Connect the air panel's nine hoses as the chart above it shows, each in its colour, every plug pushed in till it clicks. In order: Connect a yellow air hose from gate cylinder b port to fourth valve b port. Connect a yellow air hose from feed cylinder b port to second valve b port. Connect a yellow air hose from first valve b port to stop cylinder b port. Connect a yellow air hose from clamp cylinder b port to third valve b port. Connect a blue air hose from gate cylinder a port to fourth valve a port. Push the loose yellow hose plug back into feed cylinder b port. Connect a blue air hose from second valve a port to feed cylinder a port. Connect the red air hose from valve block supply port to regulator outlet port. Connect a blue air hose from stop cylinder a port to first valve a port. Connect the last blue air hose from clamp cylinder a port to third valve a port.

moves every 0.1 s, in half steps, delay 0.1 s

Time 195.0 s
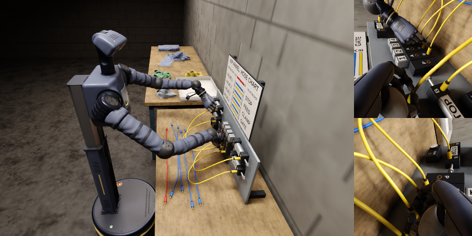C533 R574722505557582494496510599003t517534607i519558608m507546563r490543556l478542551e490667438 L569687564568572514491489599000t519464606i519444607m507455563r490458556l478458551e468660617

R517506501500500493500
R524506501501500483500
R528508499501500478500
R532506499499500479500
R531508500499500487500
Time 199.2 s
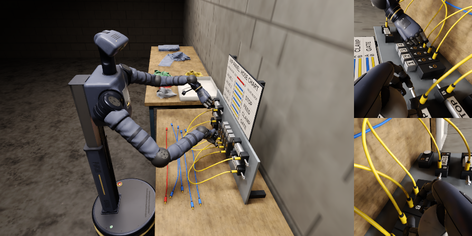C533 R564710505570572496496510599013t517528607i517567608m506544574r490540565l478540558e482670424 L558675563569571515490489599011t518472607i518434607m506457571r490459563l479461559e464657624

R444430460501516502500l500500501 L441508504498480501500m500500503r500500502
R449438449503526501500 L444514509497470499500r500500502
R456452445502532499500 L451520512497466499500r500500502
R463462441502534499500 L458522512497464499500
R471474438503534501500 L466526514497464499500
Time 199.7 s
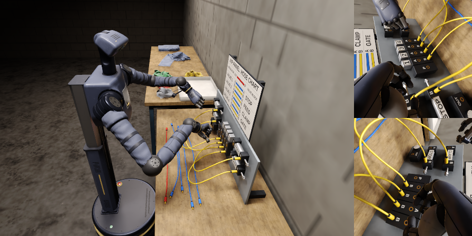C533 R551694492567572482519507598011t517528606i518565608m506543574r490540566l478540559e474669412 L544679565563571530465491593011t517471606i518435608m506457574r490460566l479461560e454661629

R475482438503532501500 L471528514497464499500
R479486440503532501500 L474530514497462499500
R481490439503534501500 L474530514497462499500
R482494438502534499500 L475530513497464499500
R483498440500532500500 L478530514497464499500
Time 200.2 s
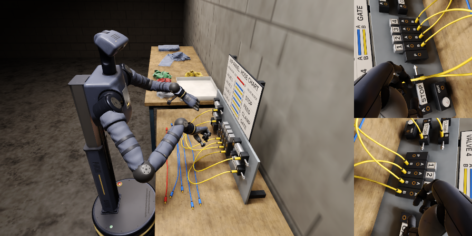C533 R545691474559573465548504588011t517528606i518565608m506543574r490540566l478540559e465670404 L536687570550572547436495576011t517471606i518435608m506457574r490460566l479461560e449669626

R485502441501532502500 L479534515499464498500
R486506440503534501500 L480536517499462498500
R488510439502534499500 L481538514497462499500
R488514439502532499500e477496482 L482538513497464499500
R489518441502532499500 L483540515499464498500
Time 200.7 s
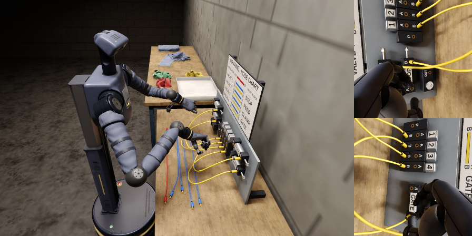C533 R541693458546574450572502570011t517528606i518565608m506543574r490540566l478540559e458671399 L530697575532573560414497550011t517471606i518435608m506457574r490460566l479461560e446678620

R491520440502532499500 L483542515499464498500
R492526441503532501500 L485544514497464499500
R492532441503532501500 L486544516497464499500
R493538443500534500500 L488546515497464499500e498522471
R494544445500532500500 L488550515497464499500
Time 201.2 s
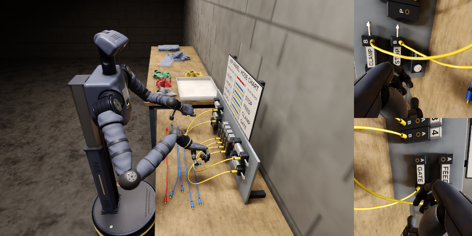C533 R538701441529575441589501545011t517528606i518565608m506543574r490540566l478540559e452672397 L525709579512575565402499519011t517471606i518435608m506457574r490460566l479461560e444685612

R493552448503532501500 L491554515499464498500
R493560448502532499500 L490556514499464498500
R495576451502532499500 L490562514497464499500
R497588457502530499500 L493564511497466499500
R496592467502524499500 L494562509498474501500
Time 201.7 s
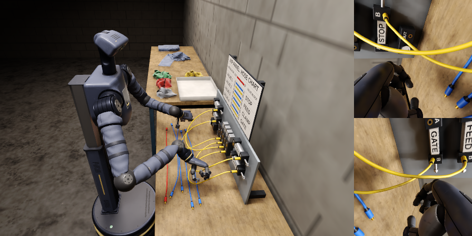C533 R536719427511576436599500517011t517528606i518565608m506543574r490540566l478540559e447678400 L522725583490576564401500485011t517471606i518435608m506457574r490460566l479461560e442692602

R498588478502516499500 L496556505500482500500
R498574489500508500500e496518517 L498544504499490498500
R498556497500502500500 L498530501
R500528500 L498514501
hold
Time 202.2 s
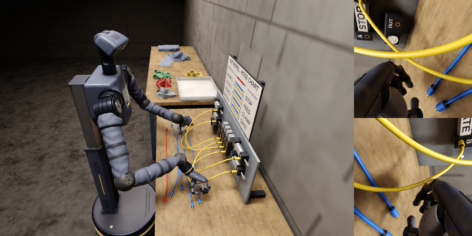C533 R535736424506577436600500509011t517528606i518565608m506543574r490540566l478540559e445683404 L521735583485577562403500476011t517471606i518435608m506457574r490460566l479461560e441694598

L500500500
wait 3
R499498498
R496496498
R494494499 L500498500
hold
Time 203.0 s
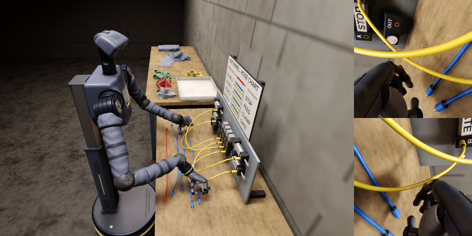C533 R535736424507577436600500510011t517528606i518565608m506543574r490540566l478540559e445682404 L521735583485577562403500477011t517471606i518435608m506457574r490460566l479461560e441694598

hold
R501504497 L499504503t500499500i500501500
R502524492497502499500 L500524507503502501500t500498499i500502499e502496503
R501546487493504500500 L501546509507504503500t501494498i501506497m500500498r500500498l500500498
R502550492 L503550508507504500500t500498499i500502499m499500500r500501500l500501500
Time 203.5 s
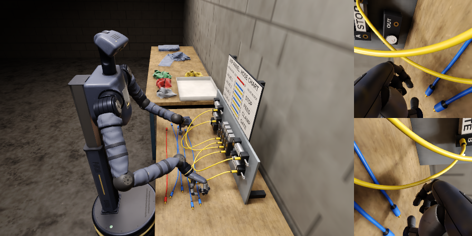C533 R535739423506576435600500509011t517528606i518565608m506543574r490540566l478540559e445684405 L521738584485576564403500478009t517470606i518436608m506457574r490460566l479461560e441694598

R502544496496502500500 L500544504506504501500t501495498i501505498m500500498r500500498l500500498
R501534497 L499534503t500502502i500498502m500500501r500500501l501500501
R500524500497500499500 L500524500
R499512498 L497516499i499497502
Rt501500500 Li499499500
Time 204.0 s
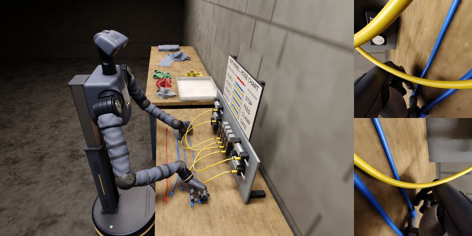C533 R535748422505573432600500507010t516529606i518565608m506543574r490540566l478540559e446686409 L522747585486574566402500480006t515468606i518438608m506457574r490460566l479461559e441694596

Lt504502501
Rt502500501 L498510504502500499500t505503501
R498504501500500500500 Lt506503501
hold
Rt501501501i500499501 Lt507502501
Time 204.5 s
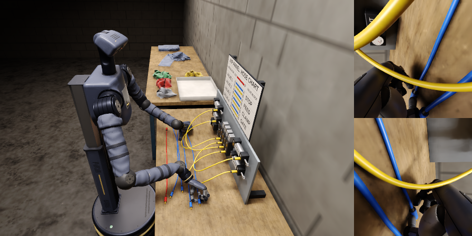C533 R535748422505573432600499507010t517530606i517565608m506543574r490540566l478540559e445686409 L522747585486573566402500479007t514469606i518437608m506457574r490460566l479461560e442694596

Rt501504500i501495500 Lt508502501
Lt508501501
R500506500i501495500 Lt508501501
Rt500502500i500495500 Lt508501501
Lt509501500
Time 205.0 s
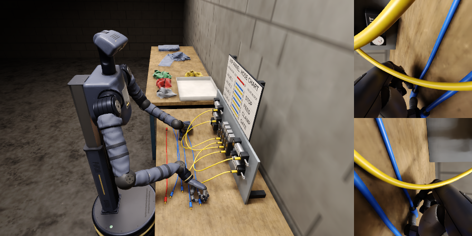C533 R535748422506573432600499507004t517533606i518561608m506543574r490540566l478540559e445686409 L522746585486573566402499480007t515469607i518437608m506457574r490460566l479461560e442694596

Rt500497500i500495500
Rt501503497i501495497r500500499l501500500
Rt502513493i503487492m500500497r500500497l501500498 Lt509501501
R497506499t503522487i504482487
Ri504481488m500500497r500500497l501500497
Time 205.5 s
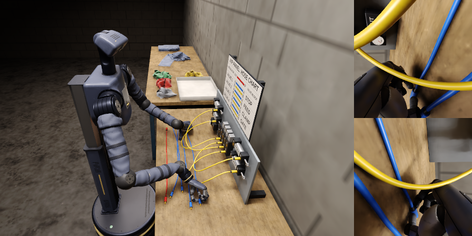C533 R535748421506573432600499507002t518534605i520559607m506543572r490540565l479540558e445686409 L522746585486573566402499480007t517469606i518437608m506457574r490460566l479461560e442694596

Rt503522487i503480487m500500497r500500497
R500504500m500500497r500500497l500500498 Lt509501500
R500496500i505479486m500500497r500500497l500500498
R500488500m500500497r500500497l500500498
R501472502t502520488i504481488m500500497l500501498 Lt509501500
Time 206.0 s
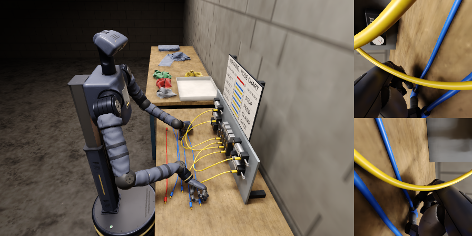C533 R535747421505573432600500507002t518534606i518559608m506543568r490540560l479540554e445686409 L522746585486573566402499480007t517469606i518437608m506457574r490460566l479461560e442694597

R501462506t501516491i503485491m500500497r500501497l500501498 Lt510501500
R501470506t500511494i502489494m500500497l500501498
R503486505t501510494i502490494r500501498l500501498
Rm500501498r499501499
Rl500501499
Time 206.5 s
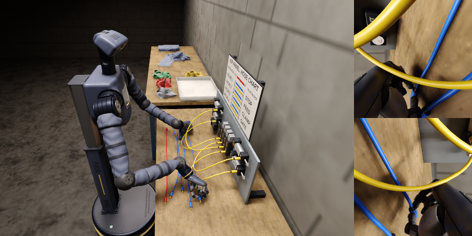C533 R535741422505573432600500507002t518534606i519558608m506543563r490541557l478541551e445685407 L522746586486573566402499480007t517469606i518437608m506457574r490460566l479461560e442694597

R501502502 Lt510502500
Rm500501500r500502499
hold
R502502503 L494516499
Lt509502501
R503502501
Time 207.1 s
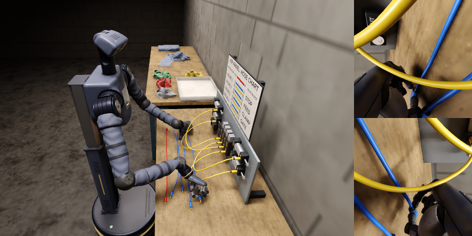C533 R535741423505573432600500507002t518534606i520558608m506545563r490543556l478542551e445685407 L522746586486573566402499480007t518469606i518437608m506457574r490460566l479461560e442694597

hold
hold
L496494498501500497500t510504501i500498500
R501500502 L496474498498500497500
L500460496495500496500
L501456494495500496500t497500500
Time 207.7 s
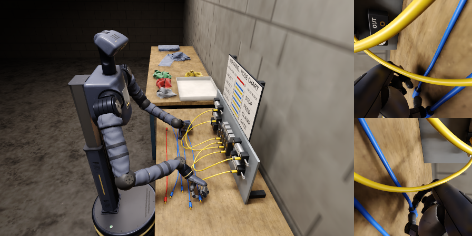C533 R535741423505573432600500507002t518534606i520558608m506545563r490543556l478542551e445685407 L522743585486575565402499480012t527473607i518435608m506457574r490460566l479461560e441694598

L500460493496500498500t493499499
L500470493t492498499
L502484496t494499499
hold
L500500500
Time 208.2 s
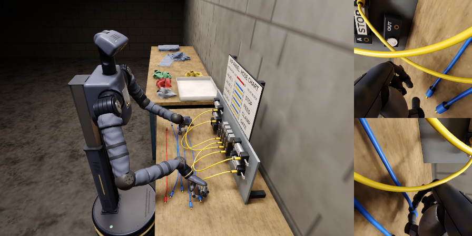C533 R535741423505573432600500507002t518534606i520558608m506545563r490543556l478542551e445685407 L522735584487576563402500480011t518471606i518435608m506457574r490460566l479461560e441693599

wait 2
L500500500
L500514504t500498500i500502500
L499538513506500501500t501494498i501506498m500500498r500500498l500500498e499500503
L498550515508500502500t500498499i500502499m500499500r500500501l500500499
L502544511506502501500t501494498i501506498m500500498r500500498l500500498
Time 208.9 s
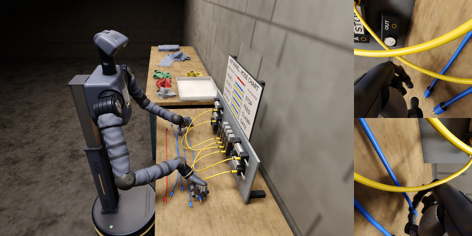C533 R535741423505573432600500507002t518534606i520558608m506545563r490543556l478542551e445685407 L522740585487575565402500480006t518468605i518439607m506457573r490460565l479461559e441694599

L506532506503502501500t499501501i499498501m500500502r500500501l500500501
L515518505
L515510502m500500502
L508514502t500502501
L503514501
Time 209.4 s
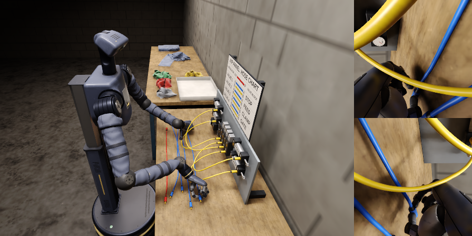C533 R535741423505573432600500507002t518534606i520558608m506545563r490543556l478542551e445685407 L524747587487573567402500481006t517468606i518437607m506457575r490460566l479461559e443694597

hold
hold
hold
Rt502510495 Lt501498500i500501500
Lt501495500i501505500
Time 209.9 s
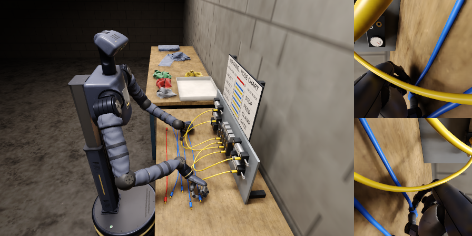C533 R535741423505573432600500507002t518534606i520558608m506545563r490543556l478542551e445685407 L525748587487573567402500481007t517469606i518437607m506457575r490460566l479461559e443694596

hold
hold
L498504501t500501499i500501499
Lt501492495i501509495m500500498r500500498l500500499
Lt502483489i503517489m500500497r500500497l500500497
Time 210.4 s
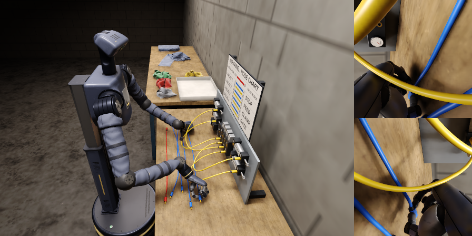C533 R535741423505573432600500507002t518534606i520558608m506545563r490543556l478542551e445685407 L525748587487573567402500481003t517466606i518440607m506457574r490460566l479461559e443694596

Lt503479487i504520487m500500497l501500497
Lm500500497r500500497
Lt503479487i504521486m500500497r500500497l501499498
L499502498m500500497l501500498
L497494499m500500497r500500497l500500498
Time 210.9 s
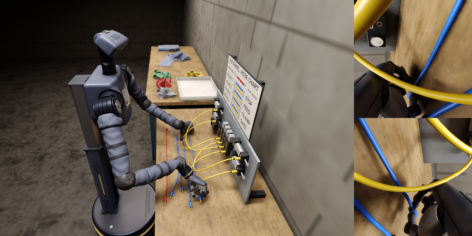C533 R535741423505573432600500507002t518534606i520558608m506545563r490543556l478542551e445685407 L525748587487573567402500481002t518465606i518440607m507456570r490460561l479460555e443694596

L498484501m500500497l500500498
L502472499t502481488i504519487m500500497r500499497l500500498
L501462494t501485491i503515491m500500497r500499497l500499498
L501468494t500490494i502511494m500500497l500499498
Lt500491495m500500497r500499498
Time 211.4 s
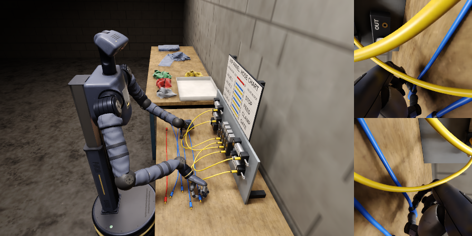C533 R535741423505573432600500507002t518534606i520558608m506545563r490543556l478542551e445685407 L524741586487573567402500481001t518465606i519441608m507456565r490459557l479460552e443693598

Lt501491495m500499498l500499499
Lr499498499
L499498498
R495478503 L492476495500504500500
R485448507 L485448491500508500500
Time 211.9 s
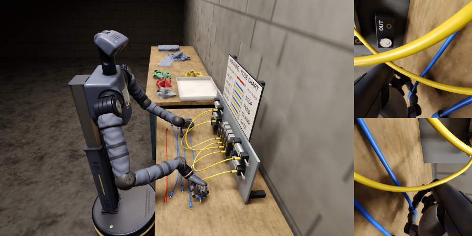C533 R535741423505573432600500507002t518534606i520558608m506545563r490543556l478542551e445685407 L524740586487573567402500481002t518465606i518441608m507455562r490458556l478458551e443693598

R457442503e480478465 L454444491500512500500e473492540
R423458498t502510495i501489493e460472454 L416460491500516500500
R402472495t502513494i501487492 L396472492500514500500t501488493i503513492
R401470493t502515492i502485490 L394470493t501485492i503515491
R427450496t502517490i502483488 L418450493501502502500t501483490i503517489
